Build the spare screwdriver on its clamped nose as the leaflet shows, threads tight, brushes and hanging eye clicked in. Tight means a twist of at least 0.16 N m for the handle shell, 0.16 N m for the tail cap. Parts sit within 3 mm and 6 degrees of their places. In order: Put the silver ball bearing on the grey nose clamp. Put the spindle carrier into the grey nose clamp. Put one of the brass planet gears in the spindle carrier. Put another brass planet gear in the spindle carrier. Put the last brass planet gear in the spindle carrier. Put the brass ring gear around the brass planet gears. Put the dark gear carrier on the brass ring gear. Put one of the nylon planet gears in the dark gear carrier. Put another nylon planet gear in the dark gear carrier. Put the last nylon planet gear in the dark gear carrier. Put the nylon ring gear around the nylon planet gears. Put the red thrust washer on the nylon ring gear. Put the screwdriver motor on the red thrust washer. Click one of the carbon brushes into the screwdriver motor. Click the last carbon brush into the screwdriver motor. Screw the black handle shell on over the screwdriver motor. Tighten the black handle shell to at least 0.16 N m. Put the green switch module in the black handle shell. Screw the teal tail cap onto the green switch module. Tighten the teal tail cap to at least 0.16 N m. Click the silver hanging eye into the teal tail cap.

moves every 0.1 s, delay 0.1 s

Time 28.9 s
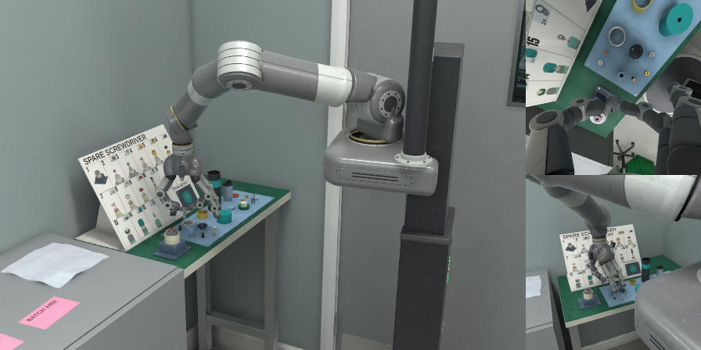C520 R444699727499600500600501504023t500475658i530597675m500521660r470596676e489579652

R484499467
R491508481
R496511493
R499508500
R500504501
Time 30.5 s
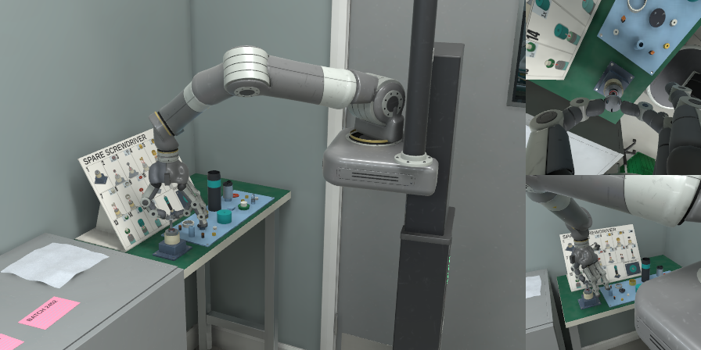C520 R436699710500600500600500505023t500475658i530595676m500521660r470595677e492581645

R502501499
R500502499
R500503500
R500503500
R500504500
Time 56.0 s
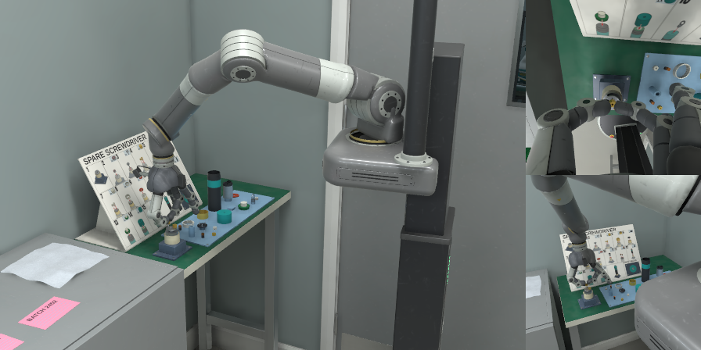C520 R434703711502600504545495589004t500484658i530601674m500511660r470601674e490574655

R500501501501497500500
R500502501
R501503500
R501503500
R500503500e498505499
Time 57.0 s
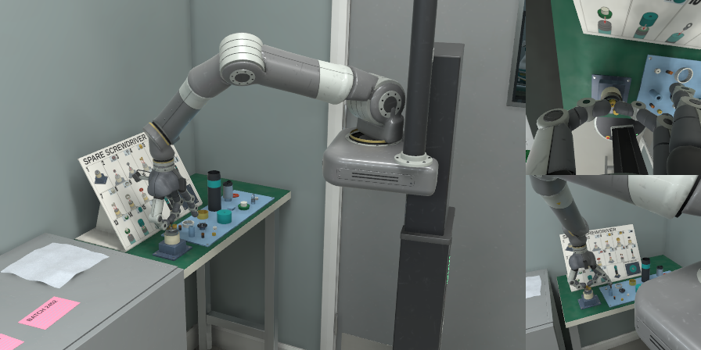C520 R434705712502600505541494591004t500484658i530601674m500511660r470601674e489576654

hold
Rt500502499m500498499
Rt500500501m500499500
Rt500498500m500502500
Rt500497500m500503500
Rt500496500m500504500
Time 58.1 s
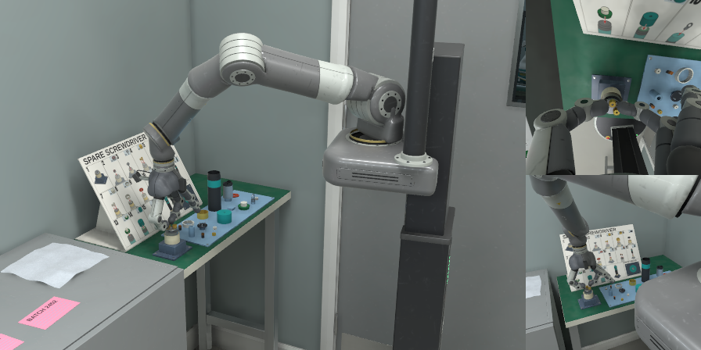C520 R434706711502600505541494591012t500481658i530615665m500516660r470615665e489576654

Ri500506495r500506495
hold
hold
R500492501499501500500i500501499
R503485502499504500500
R512488510498514501500
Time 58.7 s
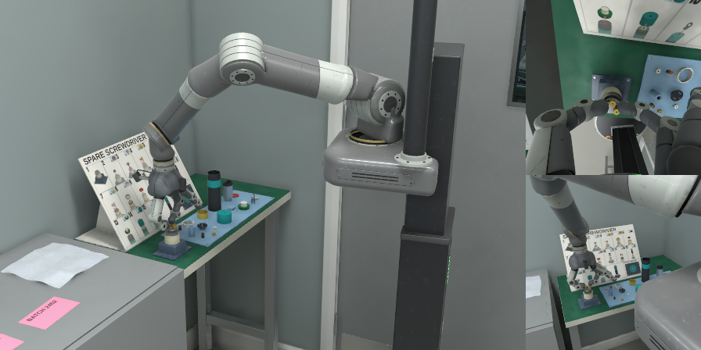C520 R434705711502600505541495591013t500481658i530624658m500517660r470624657e489575655

R522496517496525502500
R527503522495532504500
R530508525495536505500e497497512
R531510524495537506500e496500511
R531510524496537507500
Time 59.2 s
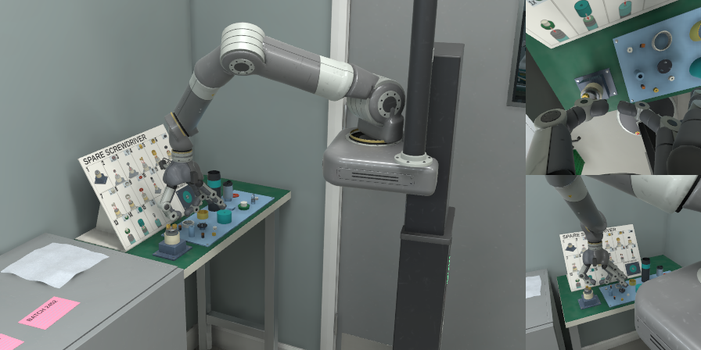C520 R445703721497600498579504561013t500481658i530625657m500517660r470624657e490570659

R531510524498537507500
R531511524499536507500
R528516520500532506500
R523521517500527505500
R513520510501516503500e493519500
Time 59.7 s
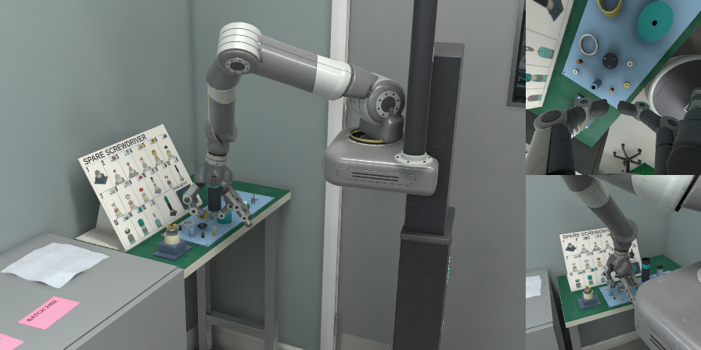C520 R461710733482598500598518497013t500481658i530625657m500517660r470624657e487572665

R505516504e495517497
R501509500500501500500e497510498
R500504500e499503499
R500501500
hold
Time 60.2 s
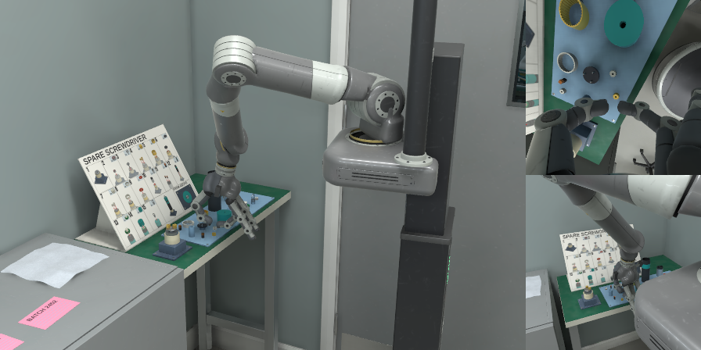C520 R465717736479598504596521482013t500481658i530625657m500517660r470624657e485579665

hold
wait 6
R500508500
R500515500
R500516500
R500512501
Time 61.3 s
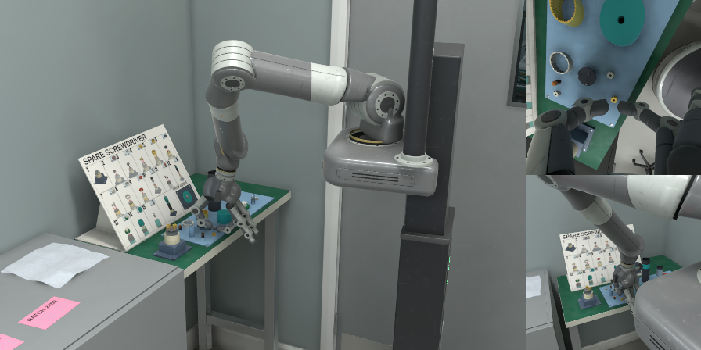C520 R465721736480598503596521482013t500481658i530625657m500517660r470624657e484581665

R501507501
R500502500
hold
Rt500504500m500496500
Rt500505500
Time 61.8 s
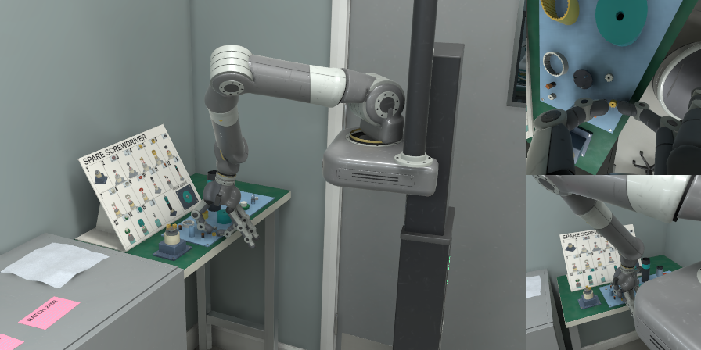C520 R465724736480598503596521482013t500481658i530625657m500516660r470624657e483584666

Rm500495500
Rt500504500m500495500
Rt500501500m500499500
Rt500500499i500498501m500498499r500499501
Rt500502498i500493506m500496497r500493506
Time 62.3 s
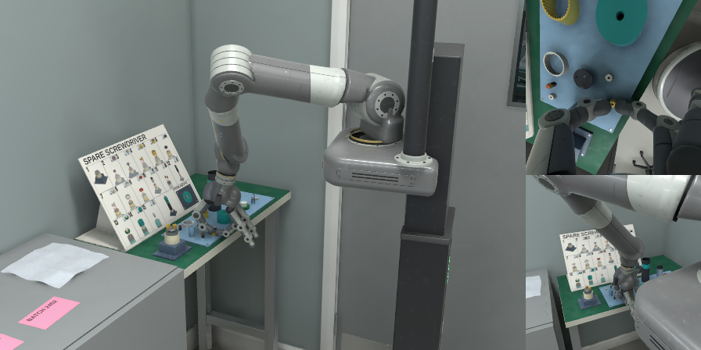C520 R465724736480598503596521482004t500485658i530625657m500512660r470624657e483584666

Ri500493506
Rt500503498i500492506m500495498r500492506
Ri500492506r500492506
Ri500492506r500492506
Ri500492505r500492505
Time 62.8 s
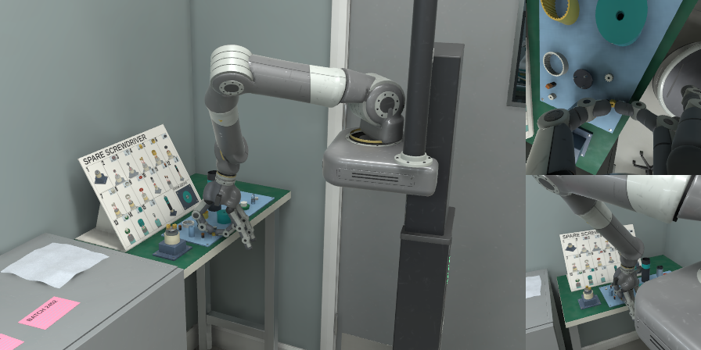C520 R465724736480598503596521482004t500484658i530614666m500512660r470614666e483584666

R500499500i500492505r500492505
R500497500i500493504r500493504
R500491500i500493504r500493504
R498484498
R489478489500498500500
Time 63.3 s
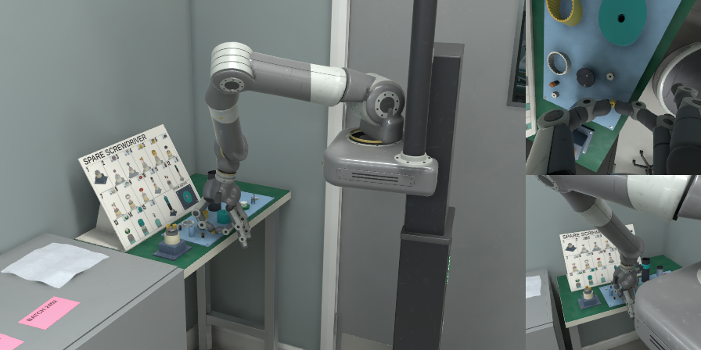C520 R465721736479598503596521482004t500484658i530602673m500512660r470602673e483583666

R479473479501495500500
R470471470501493500500e516477475
R465472465500492499500e516480475
R463472464500492499500e516483477
R464474464500492500500e516486479
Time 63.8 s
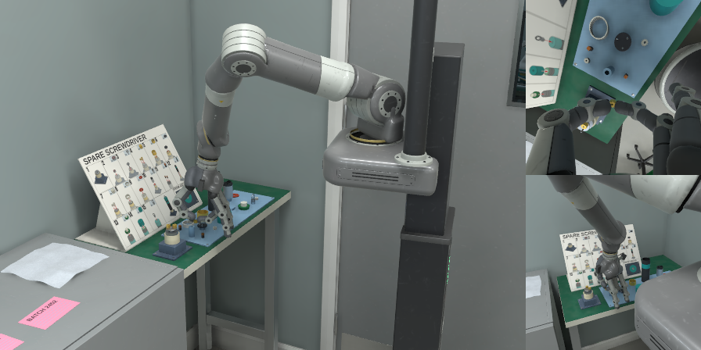C520 R450706722480598502598520493004t500484658i530601674m500512660r470601673e491571656

R467481467499493500500e511494483
R471490471499494500500
R482503483
R494511494500499501500
R500510499500499501500
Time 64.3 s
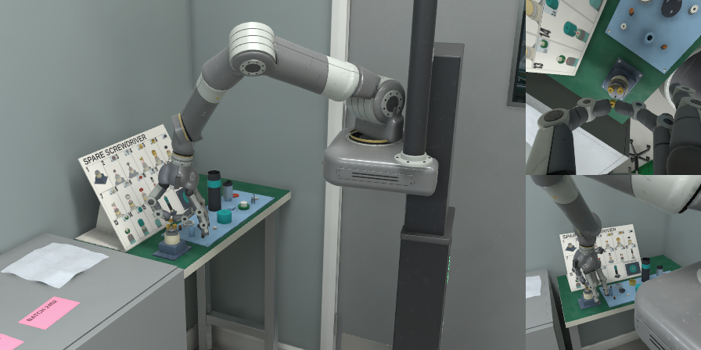C520 R437700708480598500598520503004t500484658i530600674m500512660r470601674e496568647

R500504500
R500501501
hold
hold
R500500500
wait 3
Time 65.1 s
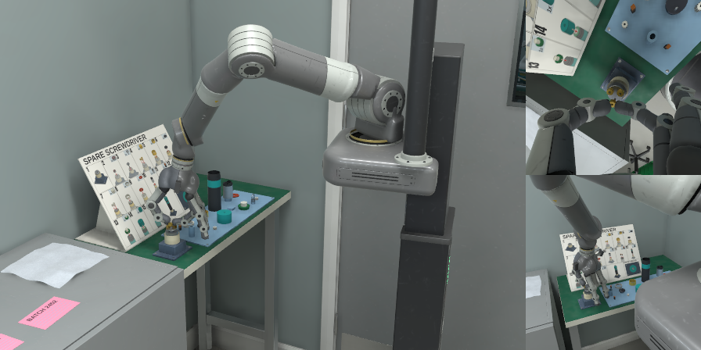C520 R436703707479598499598521503004t500484658i530600674m500512660r470601674e495570648

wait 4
R501500500500503500500
R501501500500505500500
R501501500500506501500
R500501500500505501500
R500502500500503500500
R500502500
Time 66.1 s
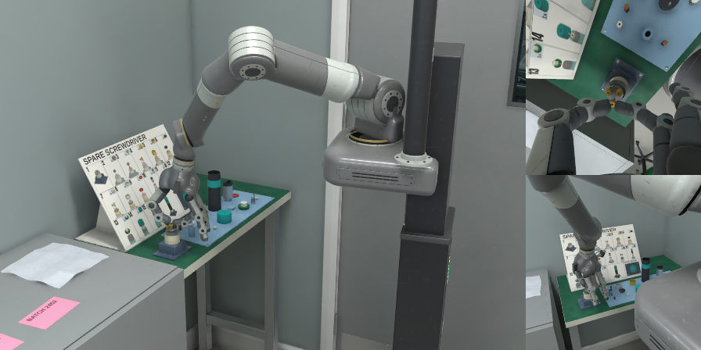C520 R437703707478598501598522496004t500484658i530600674m500512660r470601674e495571646

R500503500
R501503500
R501503500
R500504500
hold
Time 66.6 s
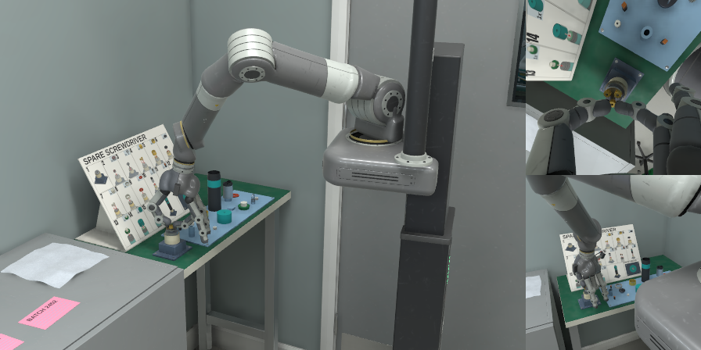C520 R437705707479598501598521495004t500484658i530600674m500512660r470601674e495572646

R500502501
hold
hold
hold
Rt500502499m500498499
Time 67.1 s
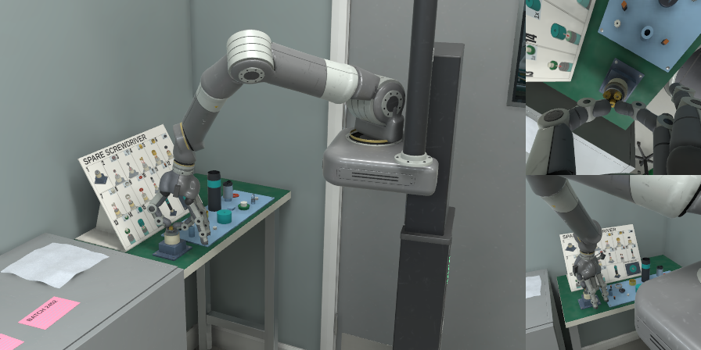C520 R437706707479598501598521495004t500484658i530600674m500512660r470601674e494573646

Rt500501500m500499500
Rt500498500m500502500
Rt500497500m500503500
Rt500496500m500504500
Ri500509495m500504500r500509495
Rt500499500i500516490r500516490
Ri500516489r500516489
Ri500514489r500514490
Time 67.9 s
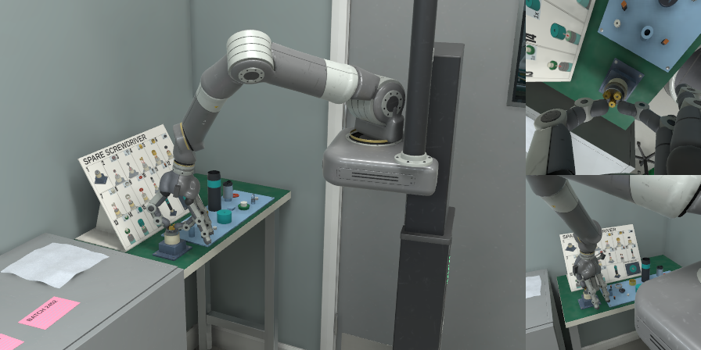C520 R437706707479598501598521495013t500481658i530608669m500516660r470609669e494573646

Ri500510492r500509492
Rr500506495
hold
Ri500502499
R500496500r500504496
R500488501r500504496
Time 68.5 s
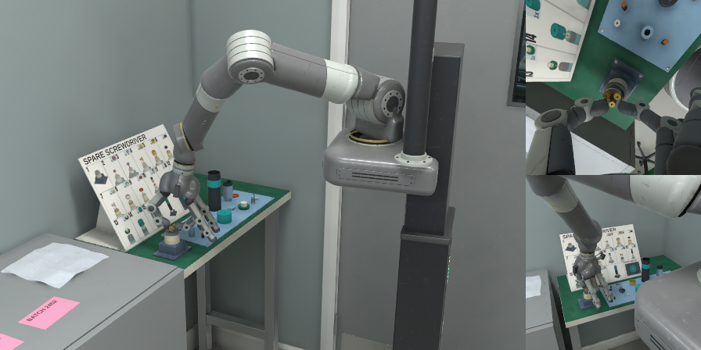C520 R437706707479598501598521495013t500481658i530624657m500517660r470622660e494573646

R503485511502498499500t500492500m500508500
R507489527504495497500t500487501m500513500r500505496
R510497541506492495500m500511500
R512502548507491494500t500493500r500503497
R514505551508491494500t500497499e487512518
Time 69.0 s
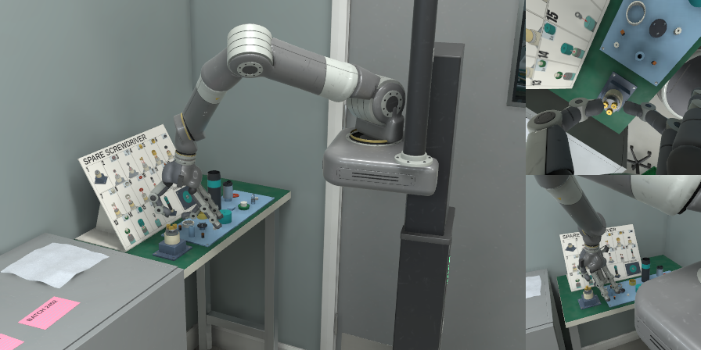C520 R439701718482598505598517503033t500471659i530625657m500527660r470624657e493570650

R514506552509490495500e487514518
R514506551509490495500e488513520
R514506552509491496500e489512521
R513506552510491496500r500499501
R514506551510490496500
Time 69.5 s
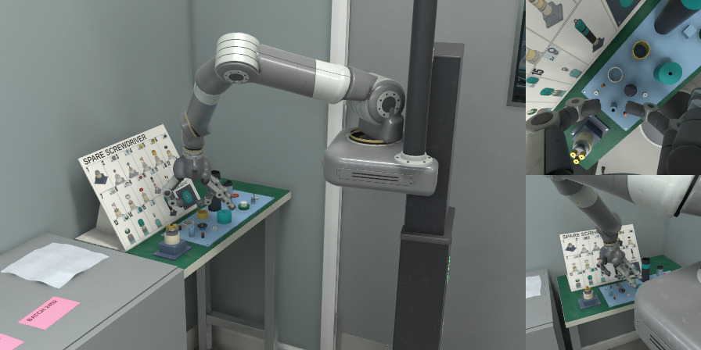C520 R446704744490598517597506521038t500469658i530625657m500529660r470625656e486577662

R513509547509491497500
R512515541508493498500
R508518528506495499500
R504517513
R500512503
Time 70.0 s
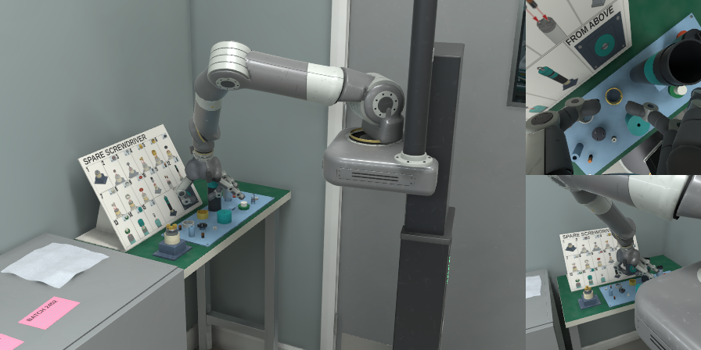C520 R453711771492595531592496538038t500468658i530625657m500529660r470624657e481584675

R500507499501500500500
R500503499
hold
hold
hold
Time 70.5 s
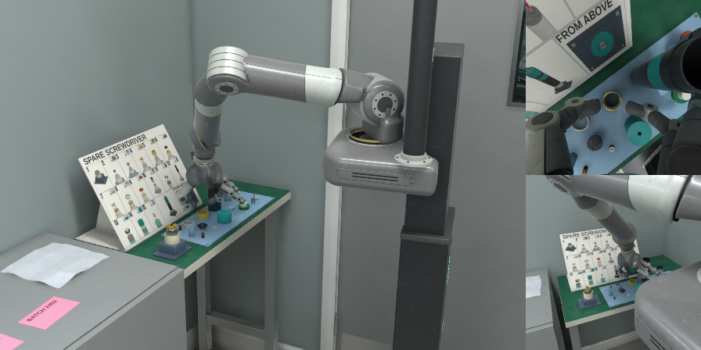C520 R454714771492594533592495538038t500468658i530625657m500529660r470624657e480586676

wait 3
R500507500
R500514501
R500516501
R500513500
R500507499
